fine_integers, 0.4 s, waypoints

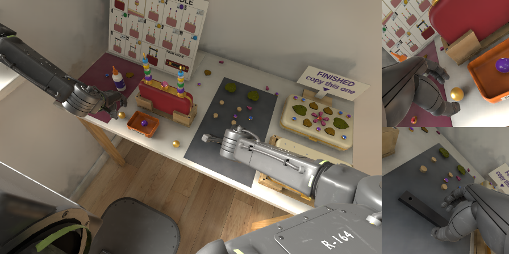R 480 -245 40, 0 0 -100, 100 -4 0, 40, tips 13 13 105, 20 66 105, 5 66 105, -8 34 56, -18 33 50. L 425 166 41, -1 0 -100, -99 -17 1, 45, tips 13 -11 104, 20 -68 105, 6 -68 105, -8 -34 55, -18 -33 50. Base. Camera 149 -220 644, 47 17 -87, 41 -91 4
48028,-24529,4048,22683,21732,-28,3970,1281,1328,10470,1965,6554,10536,520,6562,10511,-837,3391,5593,-1758,3295,4998,42549,16556,4140,23971,-20210,-79,4520,1266,-1052,10435,1986,-6844,10489,564,-6820,10526,-840,-3367,5530,-1793,-3294,4990,0,0,0

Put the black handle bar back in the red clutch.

48636,-24487,1217,22321,22140,-43,179,1282,2924,10479,1972,4973,10549,521,4984,10527,-841,3397,5623,-1732,3290,4993,42546,16547,4145,23969,-20208,-74,4529,1270,-1013,10439,1967,-6887,10486,518,-6866,10465,-844,-3358,5528,-1780,-3303,4971,11,-4,0
